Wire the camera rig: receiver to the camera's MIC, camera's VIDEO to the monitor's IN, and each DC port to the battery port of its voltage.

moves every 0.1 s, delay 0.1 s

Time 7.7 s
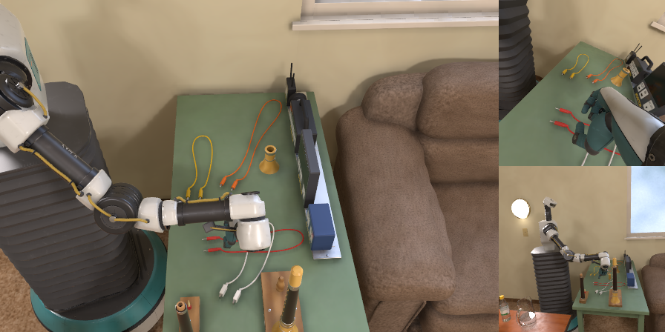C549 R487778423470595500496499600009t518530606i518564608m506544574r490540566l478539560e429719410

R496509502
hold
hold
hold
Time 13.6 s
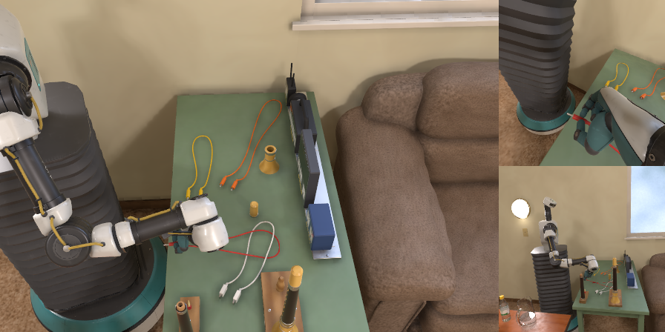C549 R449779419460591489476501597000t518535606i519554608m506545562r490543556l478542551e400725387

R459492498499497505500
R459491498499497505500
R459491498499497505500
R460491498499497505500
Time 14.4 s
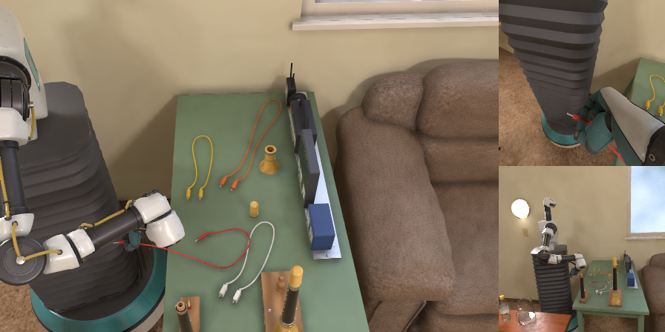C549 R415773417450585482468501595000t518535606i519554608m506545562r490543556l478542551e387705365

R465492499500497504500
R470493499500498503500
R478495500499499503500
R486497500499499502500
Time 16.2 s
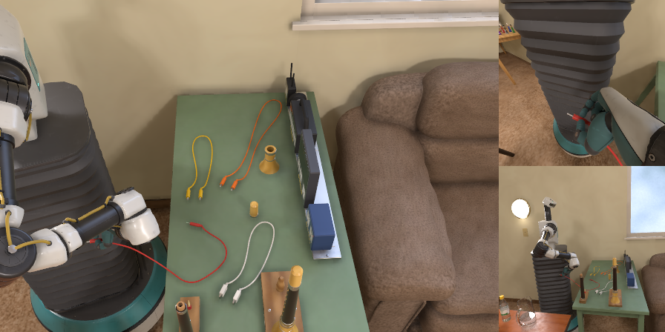C549 R401771416446582479464500593000t518535606i519554608m506545562r490543556l478542551e389690359

R500489501499498502500
R501477502498496505500
R502463503496493508500
R502456503495492509500
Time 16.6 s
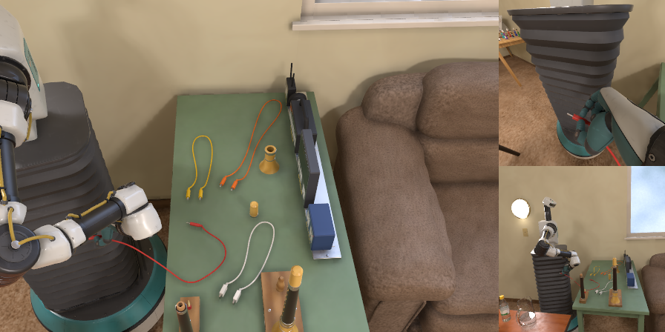C549 R401763416443578474459500591000t518535606i519554608m506545562r490543556l478542551e394685359

R501452503494491510500
R501452503494491510500
R501458502495492509500
R500465502495494508500
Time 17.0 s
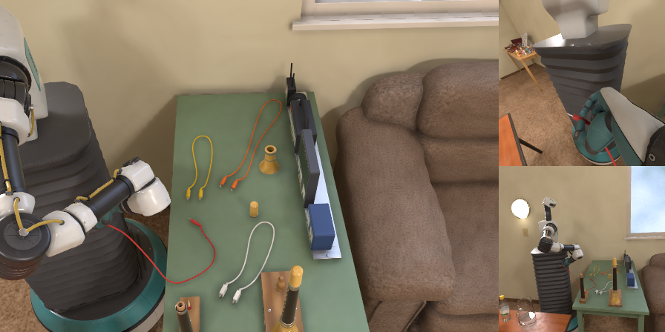C549 R401744416438568461448501585000t518535606i519554608m506545562r490543556l478542551e400681360

R500475502496496506500
R500482501498497504500
R500490501
hold
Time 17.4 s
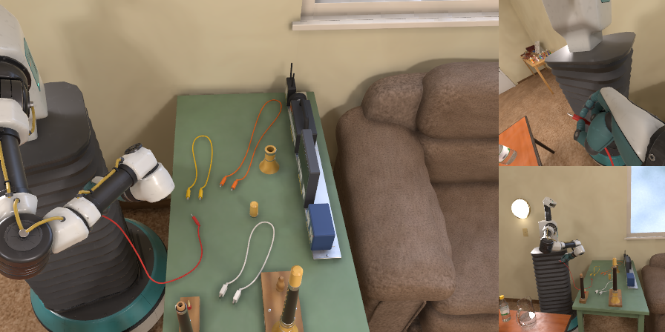C549 R401736416436563456444501583000t518535606i519554608m506545562r490543556l478542551e401682361

hold
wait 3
R500499502
R500499503
hold
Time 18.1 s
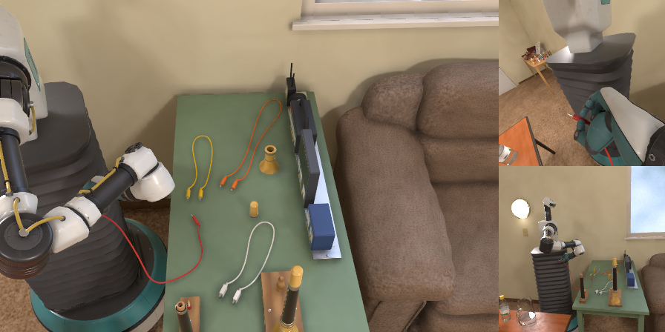C549 R401736416435563456444501583000t518535606i519554608m506545562r490543556l478542551e401683361

hold
R500499501
hold
B501500503
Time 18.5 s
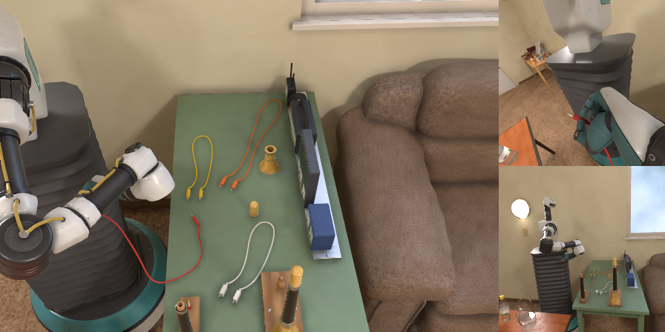C549 R401736416435563456444501583000t518535606i519554608m506545562r490543556l478542551e400683361

B504501512
B507502524
B511504537
B515506548
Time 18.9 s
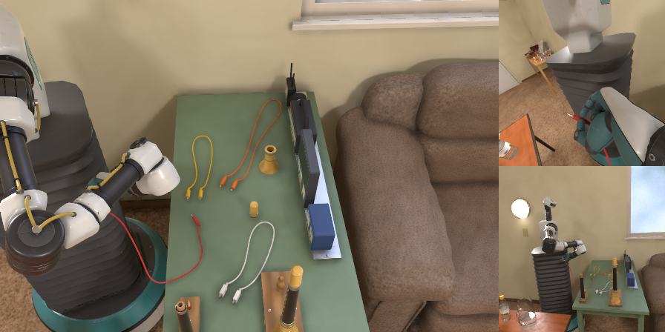C549 R407736421439563452439501579000t518535606i519554608m506545562r490543556l478542551e410683366

B519507559
B520508566
B522508572
B523509575
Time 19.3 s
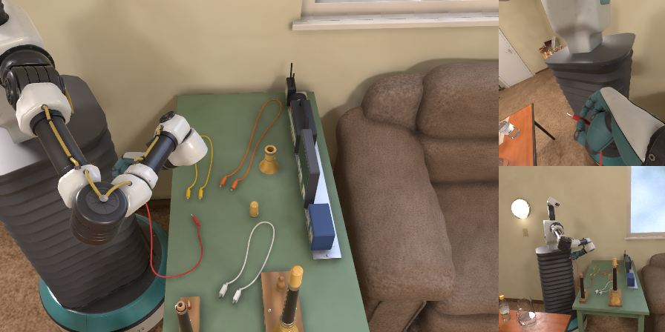C549 R424736440449563441425501566000t518535606i519554608m506545562r490543556l478542551e437683386

B523509576
B523509575
B522509573
B520508567
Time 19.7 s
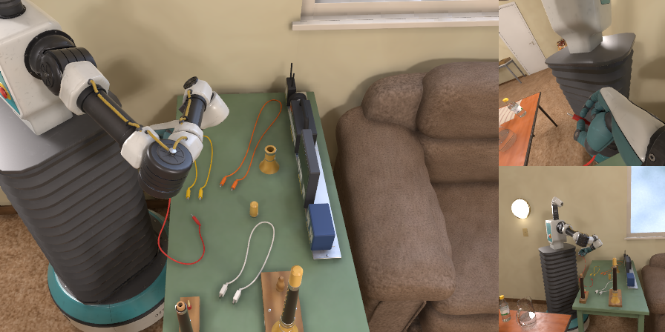C549 R440736467465563430411501545000t518535606i519554608m506545562r490543556l478542551e463683415

B518507561
B515506550
B512505539
B509503528
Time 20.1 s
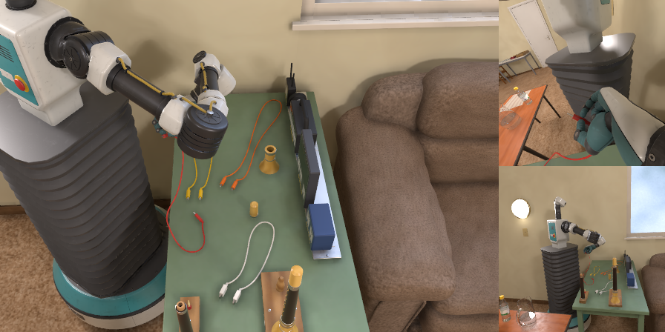C549 R445736485475562426405501532000t518535606i519554608m506545562r490543556l478542551e477683438

B505501516
hold
hold
hold
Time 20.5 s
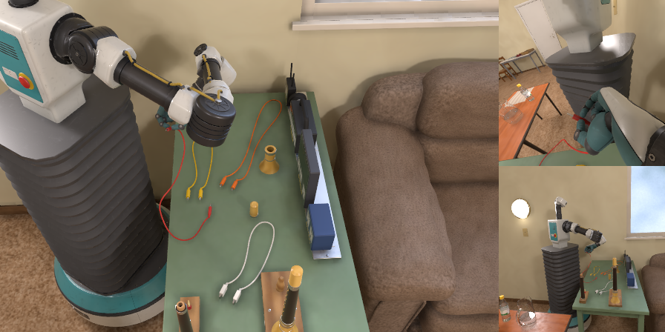C549 R446736486477563426405501530000t518535606i519554608m506545562r490543556l478542551e480683442

Rt500505497l500500499
hold
hold
hold
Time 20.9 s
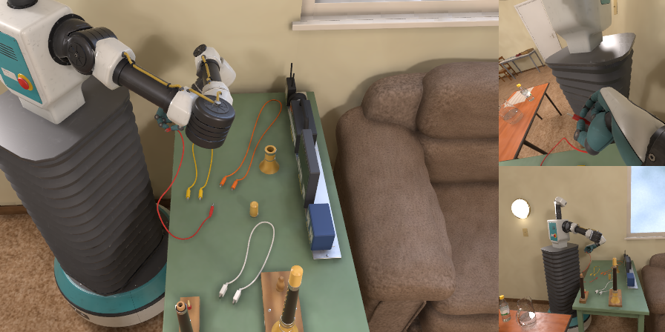C549 R446736486477563426405501530000t518535606i519554608m506545562r490543556l478542551e480683442

hold
hold
R502501505498505497500
R506504511496510493500
R512507517493517488500
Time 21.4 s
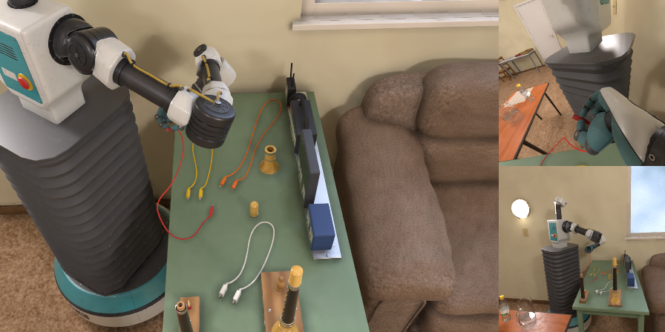C549 R447737488475562426407506537000t518535606i519554608m506545562r490543556l478542551e480683442

R515509521492522486500
R517510524491525484500
R517511525490526483500
R517511525490527484500
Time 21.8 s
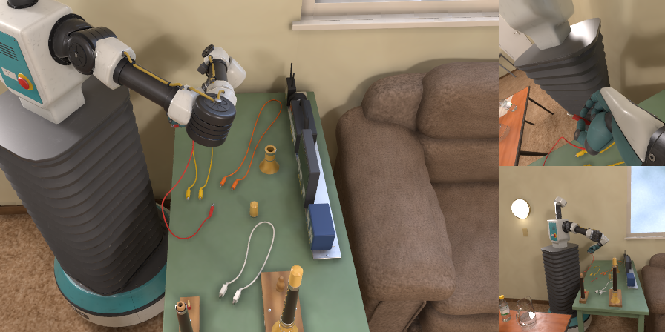C549 R453741497463559428428530562000t518535606i519554608m506545562r490543556l478542551e480683443

R518511525490527485500
R518510524490528486500
R518511524490529488500
R518511524490530490500
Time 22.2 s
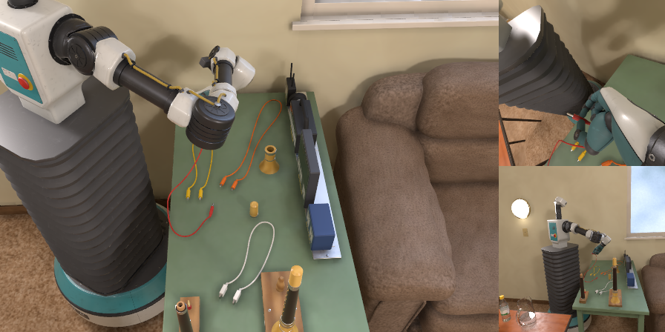C549 R460746506447557437464551578000t518535606i519554608m506545562r490543556l478542551e479684443

R518511524491530491500
R518510523491530492500
R518510522492531494500
R517511522492532494500
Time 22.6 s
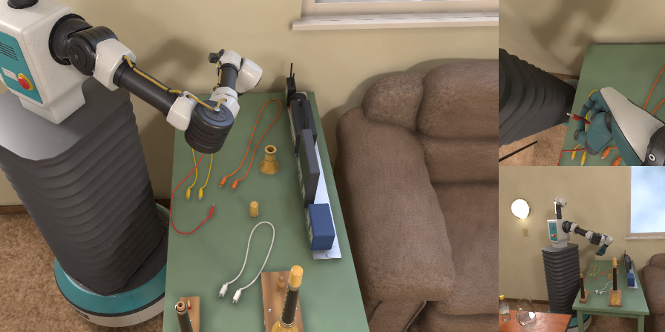C549 R468751516430557457504563577000t518535606i519554608m506545562r490543556l478542551e478689443

R517511522492532494500
R517511522492531495500
R517510522492531495500
R516510522492532496500
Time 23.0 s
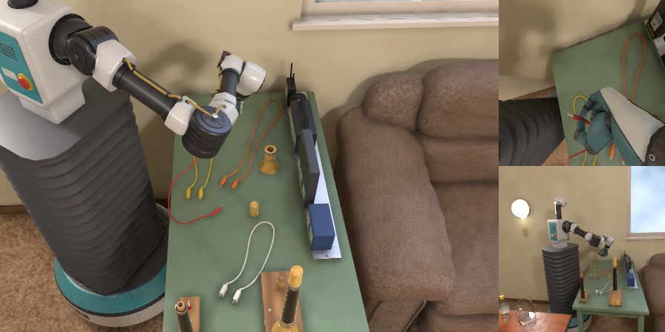C549 R475756526421559484539570560000t518535606i519554608m506545562r490543556l478542551e475696443

R516510523492532496500
R516511523493532498500
R516511523494533498500
R516511523495533499500
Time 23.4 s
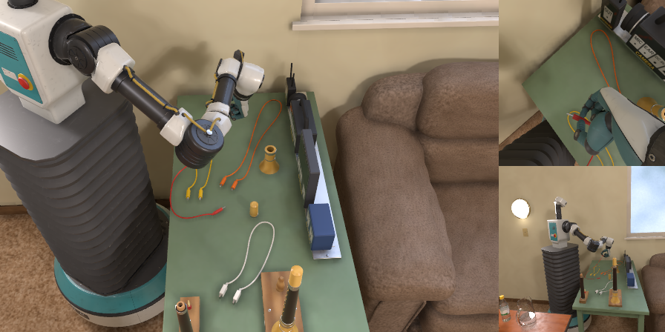C549 R481760535421561510560572533000t518535606i519554608m506545562r490543556l478542551e469710447

R515511522495532500500
R516511524496533501500
R516511524496533501500
R515511524497533501500
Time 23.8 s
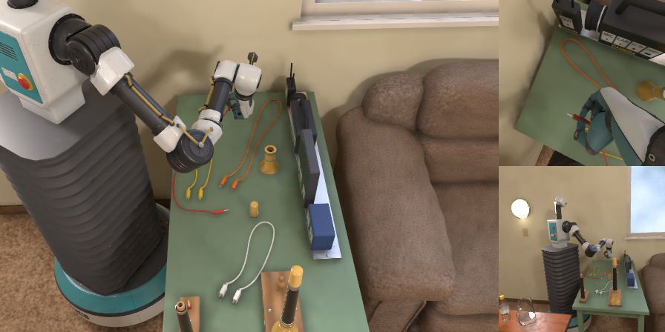C549 R489765546435562544567574494000t518535606i519554608m506545562r490543556l478542551e461724456

R514512523497533501500
R514512524497533501500
R514511525497532501500
R515511526498533501500
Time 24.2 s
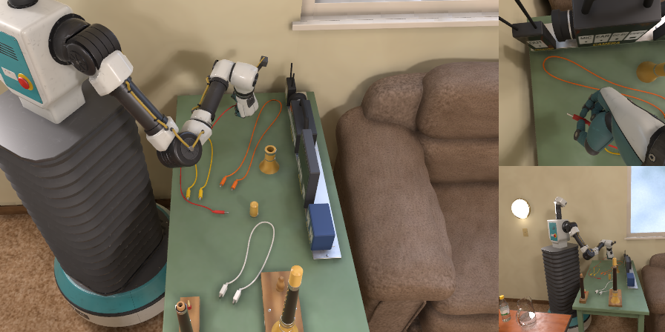C549 R497771557460563566555575462000t518535606i519554608m506545562r490543556l478542551e451736471

R515512527499533500500
R515513528499533500500
R515512528499533501500
R515511527500531500500
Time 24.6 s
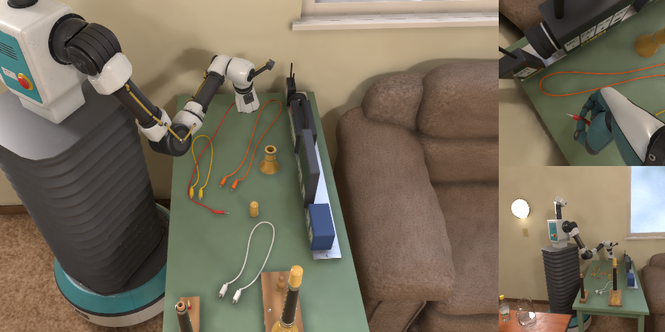C549 R503776567488564576534574443000t518535606i519554608m506545562r490543556l478542551e443740490

R514511526501528500500
R511509522501524500500
R509507518500520500500
R506504513500515499500
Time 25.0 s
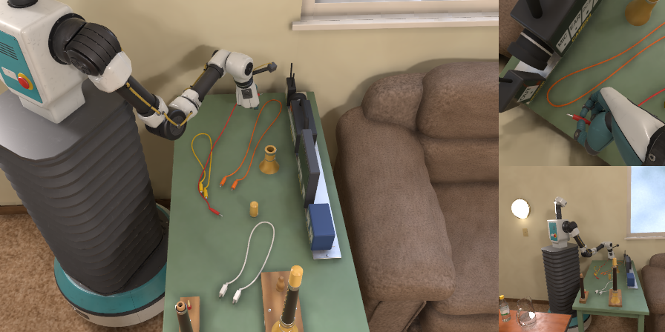C549 R511781578518564575508575434000t517535606i519554608m506545562r490543556l478542551e440739504

R504502509500510499500
R502500504
R500499501500502500500
R499498500
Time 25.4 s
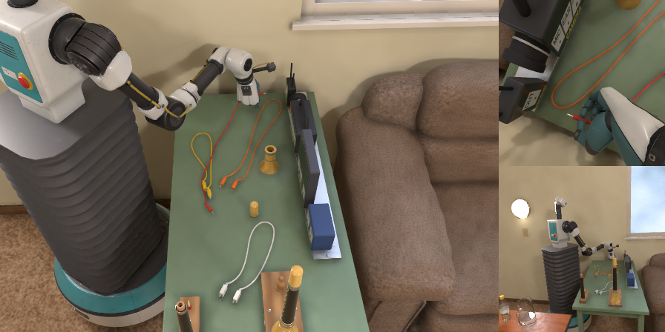C549 R513782580525564573503575434000t517535606i519554608m506545562r490543556l478542551e440738508

hold
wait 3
R499498499
R499497498
hold
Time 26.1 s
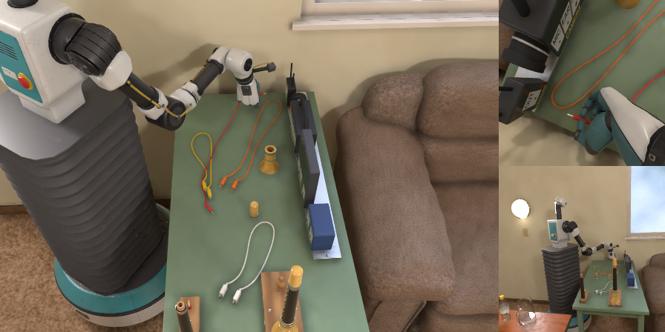C549 R513782580526563573502575434000t517535606i519554608m506545562r490543556l478542551e440738508

hold
hold
R507499501500501501500
R516499501500502502500
R524498501500502502500
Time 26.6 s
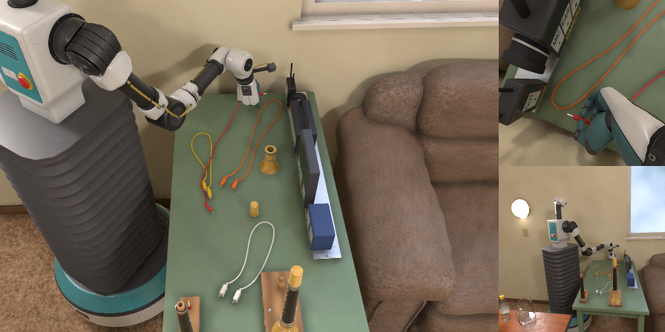C549 R516782580526564573501575434000t517535606i519554608m506545562r490543556l478542551e442736509

R525499500500502502500
R524498501500501502500
R521498501
R517497501
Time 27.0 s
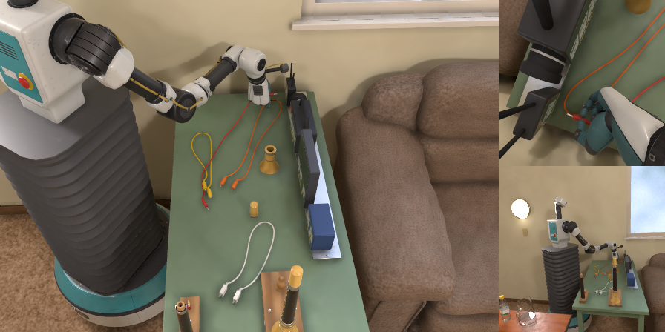C549 R526782581525564572498575434000t517535606i519554608m506545562r490543556l478542551e450731513

R513498500
R510497500
R507498500
R504498500
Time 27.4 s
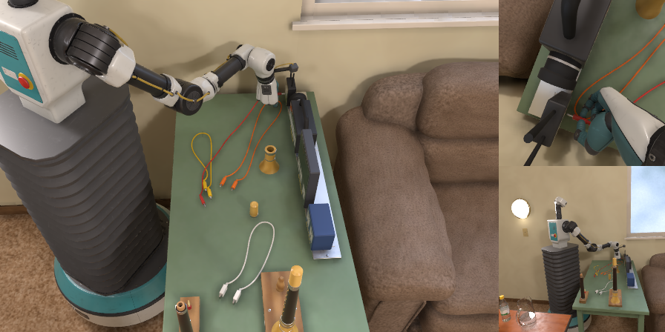C549 R530782581525564572498575434000t517535606i519554608m506545562r490543556l478542551e454727516

hold
hold
hold
hold
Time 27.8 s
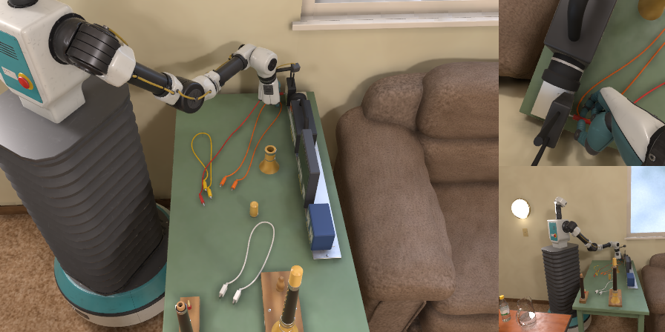C549 R531782581525564572498575434000t517535606i519555608m506545562r490543556l478542551e454727516

R500498500t502513493i502488492m500499502r500500501l501500502
R501498500t504523485i505479484m500499503r500500502l501499502
R503498500500501501500t505529478i506474476m500500502r500500501l501500501
R504498500500502502500m500501500r500500499
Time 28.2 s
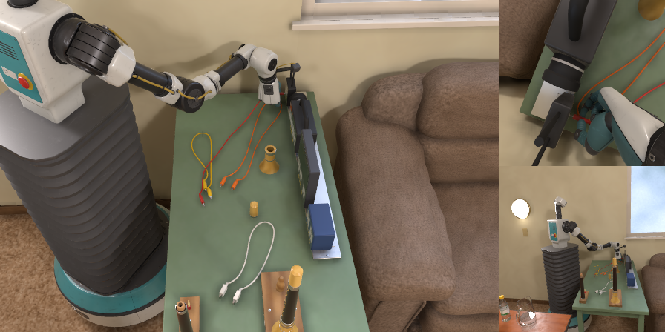C549 R532782581525565572497575434000t517536605i519555609m506544565r490543558l478541552e454726516

R504498500500503502500i507472474m500501498l500501499
R503498499500502502500
Rr500501499
R502498498500501501500
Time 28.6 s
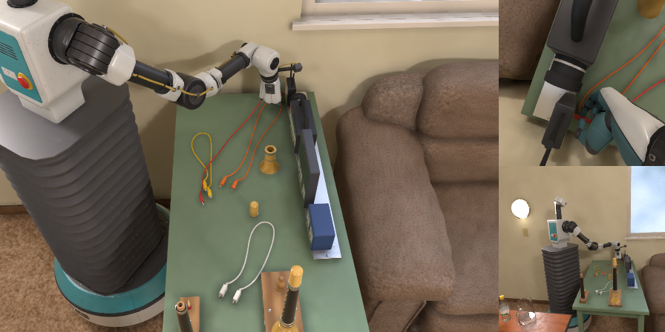C549 R533782582525565572494575434000t517537605i519555609m506545563r490543556l478542551e456725518

R502499498
hold
hold
R502499498
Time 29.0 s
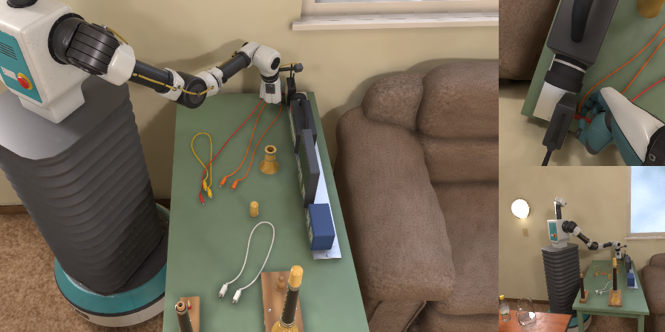C549 R533782582525565572493575434000t516537605i519556609m506545563r490543556l478542551e456724518

R506499499499502503500
R508498499499505505500
R509498498499506506500
R507499498500505506500
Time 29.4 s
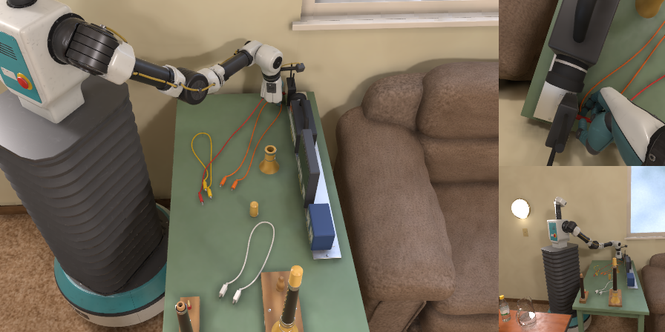C549 R535782582525567570486574434000t515538605i518556609m506545563r490543556l478542551e459720521

R507499498500505505500t507526480i508471472
R507499498500504504500
R507499498499503503500t508527479i508471473
R507499498
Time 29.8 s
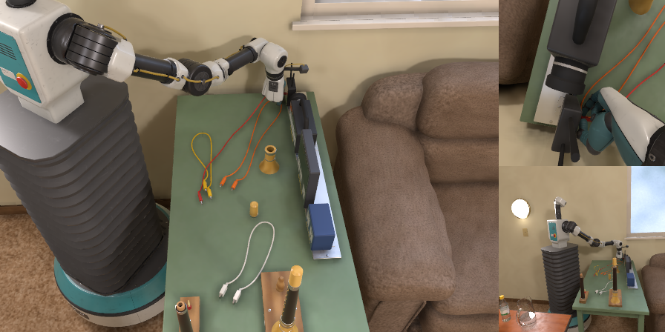C549 R535782582524568569479573435000t514538605i518556610m506545563r490543556l478542551e461715524

R507499498
hold
hold
R502499497
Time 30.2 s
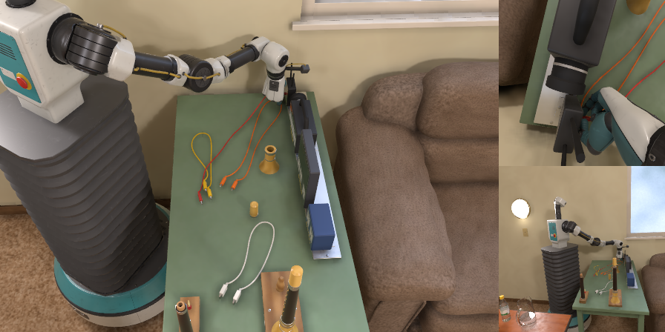C549 R535781582524569568478573435000t513539604i518557610m506545563r490543556l478542551e462714525

R499499497t507521486i506476481
R498499497500500500500t502508496i502490495
Rt500499500i500501500
Rt500497500i500503500
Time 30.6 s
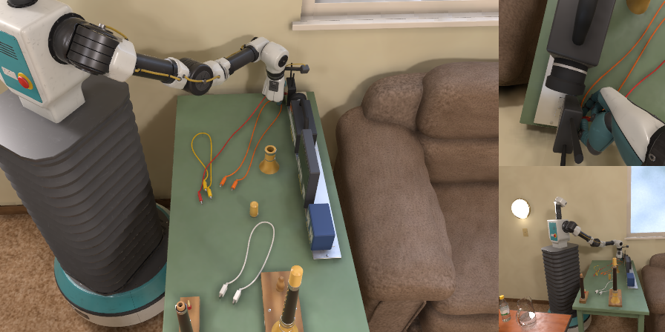C549 R535782582525569568478573435000t513538605i518556610m506545563r490543556l478542551e461717523

Rt500495499i499506499
Rt503490500i499511499m500499505r500498503l501498503
Rt504492502i499507499m500498507r500499503l500499503
Rt504496502m500498507r500498506l500499504
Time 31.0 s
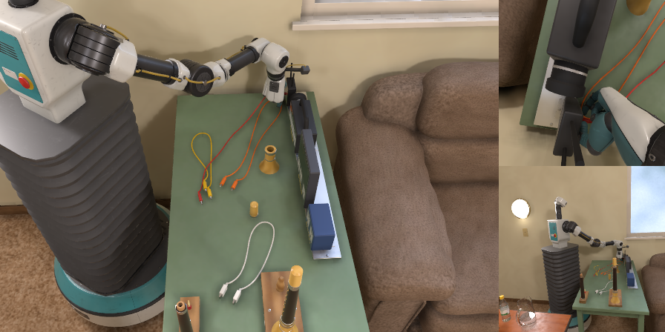C549 R535782581525569568478573435012t515528605i517566609m506544567r490542558l478541553e461717523

Rt502500501i500500499m500500506r500499503l500499502
Rt501501500m500500504r500500502l500500502
Rt501501500m500500503r500500502l501498503
Rl501499504
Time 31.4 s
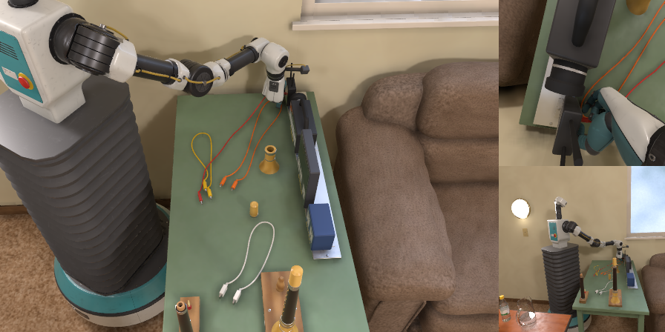C549 R535782581525569568478573435012t517528606i517566608m506543573r490541562l478540556e461717523

Rr500500502
Rr500500502
R496495497500500498500t501502499i501498499r500499502
R491490491501500495500t501508497i501492497m500500498r500499500l500500499
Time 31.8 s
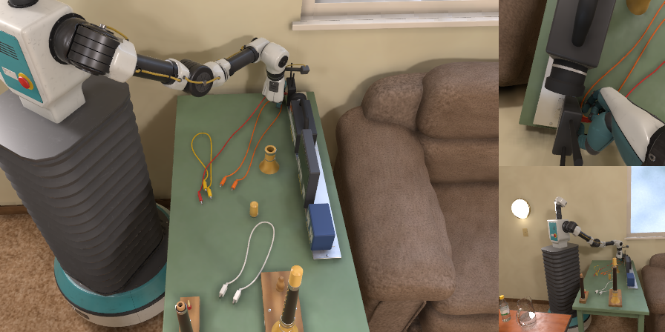C549 R535781581525569568479573435010t517529606i518566608m506543574r490541565l479539559e460718522

R487486486501500493500t501514494i502487494m500500497r500500497l501500497
R480485482500496491500t500499501i500501501m500500501r500500501l501500500
R473485482499492489500l500500501
R469486480498487489500r500500502
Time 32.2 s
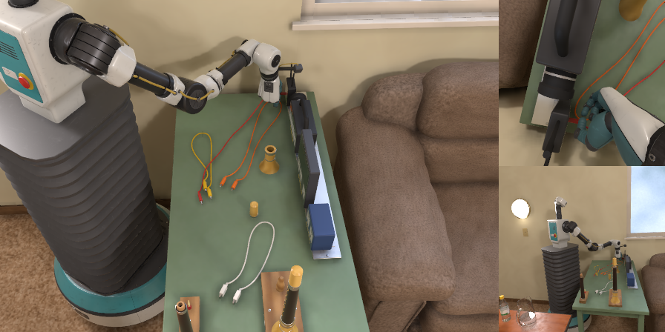C549 R529777576530566569488575434000t518536604i519559606m506543573r490540564l479539558e452731509

R475487478496479492500i499502501r500500501l500500501
R484488476494472495500
R489489476492468497500
R489489476492467497500
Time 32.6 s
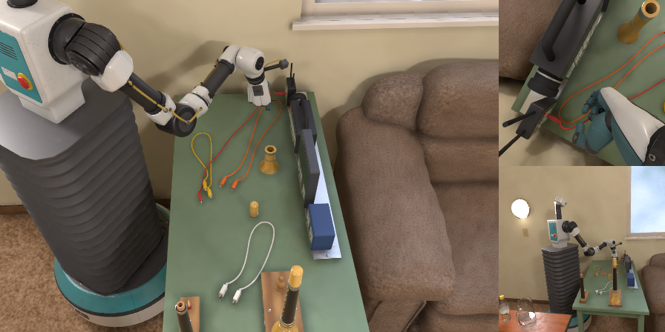C549 R519772566511569572521569431008t517530606i518564608m506543574r490540566l479539560e450737495

R487490477492467497500
R487491477492467497500
R487492478493467498500
R488493478493467498500
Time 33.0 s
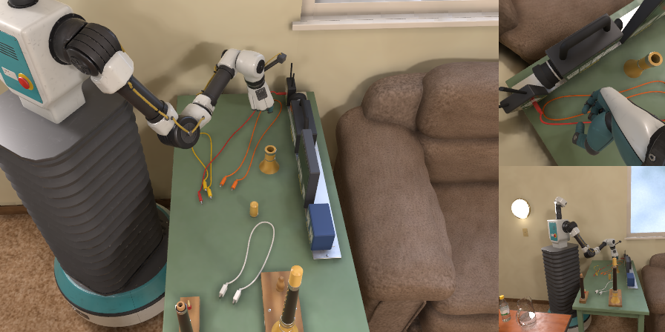C549 R513769556482576562554560442008t517530606i518564608m506543574r490540566l479539560e453736483

R488494479494467498500
R488495480494467499500
R487497480494467499500
R487497480494467499500
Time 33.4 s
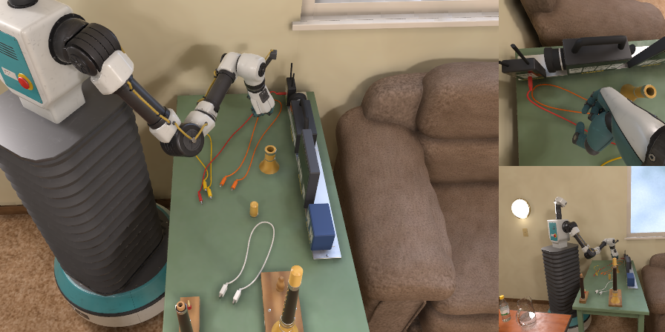C549 R508768546459582541577555468008t517530606i518564608m506543574r490540566l479539560e457732473

R487498481494467499500
R487498481495467500500
R486498482495467500500
R486498481495467500500
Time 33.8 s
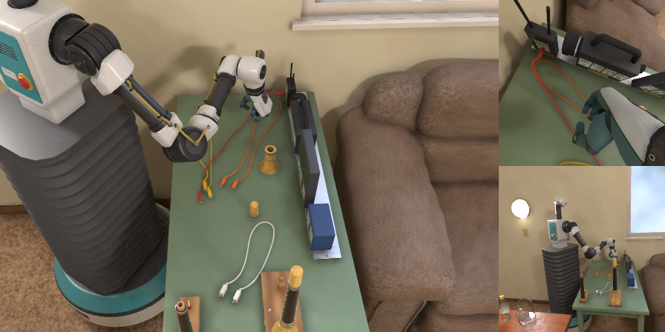C549 R502768537447584513585553502008t517530606i518564608m506543574r490540566l479539560e460729465

R485498482495467499500
R486499483495469500500
R489499486496475500500
R493499491498484500500
